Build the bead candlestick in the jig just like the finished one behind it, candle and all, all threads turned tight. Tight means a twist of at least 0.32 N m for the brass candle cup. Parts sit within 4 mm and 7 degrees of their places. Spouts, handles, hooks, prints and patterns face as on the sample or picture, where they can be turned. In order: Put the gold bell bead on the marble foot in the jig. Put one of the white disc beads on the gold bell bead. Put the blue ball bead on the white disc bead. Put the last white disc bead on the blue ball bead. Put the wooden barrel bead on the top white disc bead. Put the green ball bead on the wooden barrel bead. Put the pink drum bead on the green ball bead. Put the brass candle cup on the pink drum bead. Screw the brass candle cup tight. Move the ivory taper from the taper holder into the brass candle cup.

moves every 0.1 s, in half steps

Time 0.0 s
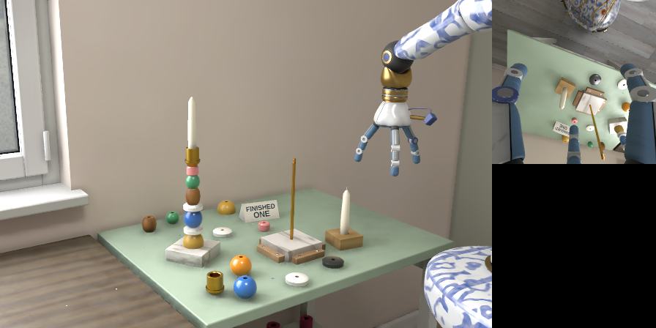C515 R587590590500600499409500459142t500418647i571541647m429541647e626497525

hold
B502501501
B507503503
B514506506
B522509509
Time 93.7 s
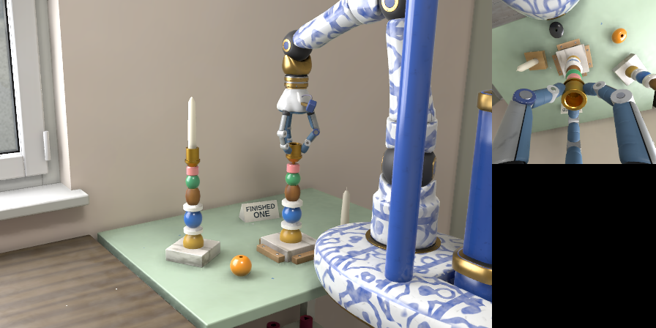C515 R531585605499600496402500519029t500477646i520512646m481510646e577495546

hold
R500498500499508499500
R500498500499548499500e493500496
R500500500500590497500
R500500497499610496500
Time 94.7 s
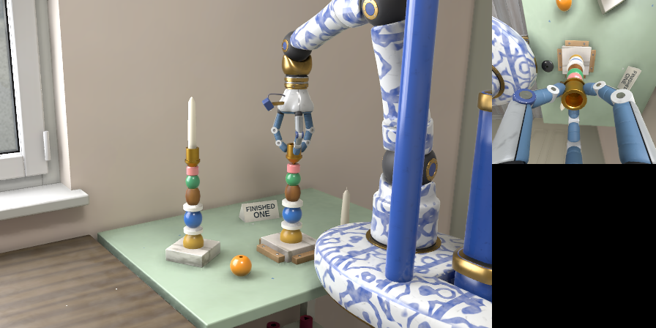C515 R531585605500600496500504600029t500477646i520512646m481511646e565498538

R499498499499616496500
R500498500499616496500e419538465
R500500500500616494500
R499500499501616496500
R500500500500616497500
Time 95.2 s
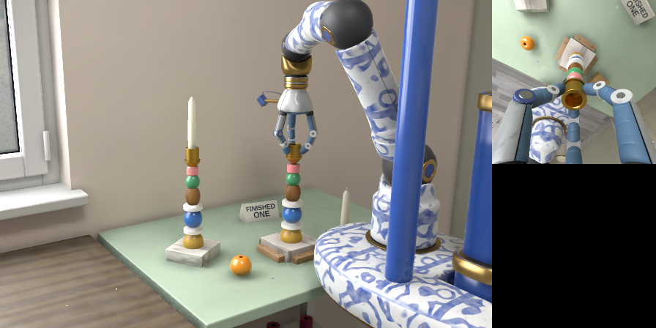C515 R531585605500600496588502548029t500477646i520512646m481511646e544508529

R500498500499616496500e425554484
R500498500500614494500
R500498500500614494500
R500498500500616494500
R500498500500616494500e439564507
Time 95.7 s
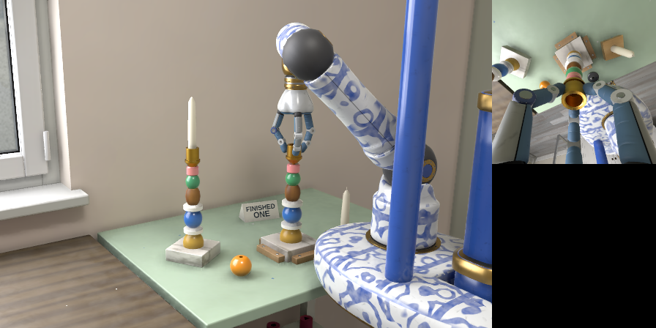C515 R531585605499600496585498448029t500477646i521512646m481511647e526523526

R500498500500616494500
R501498499499616496500
R503498500499616496500i477485486m522485486e452562520
R503500500497608494500
R500500500499570496500
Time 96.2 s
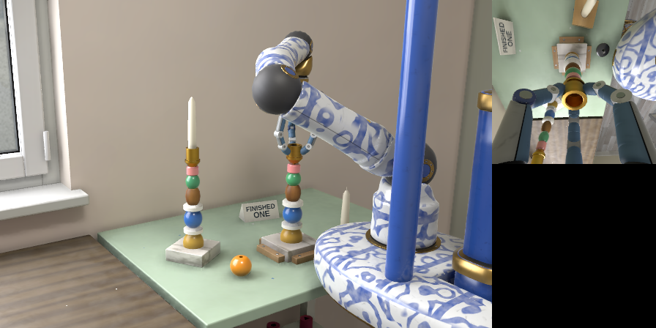C515 R531585605499600496498496400029t500477646i521512646m481511647e513539530

hold
hold
hold
Rt500516493i483489490m517488490
Rt500500501i496497500m502497500
Rt500472506i518510505m480511505
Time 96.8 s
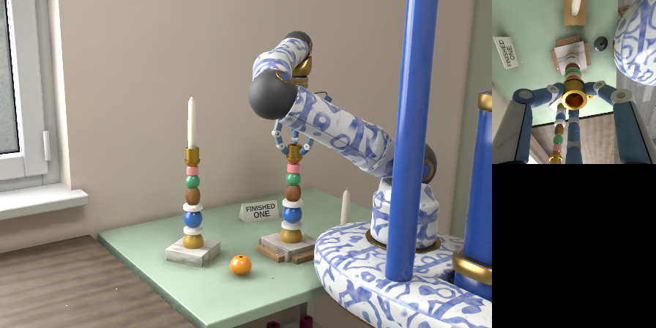C515 R531585605499600496487496401032t500475647i522512647m480511647e512541531

Rt500452503i538522504m456525503
Rt500452499i545527499m453528499
Rt500468495i533520496m467520495
R500500500500502500500t500485496i518511495m484510495
hold
